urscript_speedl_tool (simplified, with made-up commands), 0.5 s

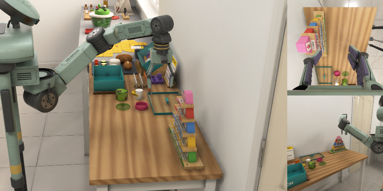R 84 616 1545, 1 100 0, -99 1 -12, 77. Base. Camera 926, 1 40 92, 100 -3 0

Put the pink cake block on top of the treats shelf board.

speedl(in_tool([0.000, 0.068, -0.003, 0.01, 0.00, 0.00]), a=5)
rq_move(41)
set_base([0.000, 0.000, 0.000])
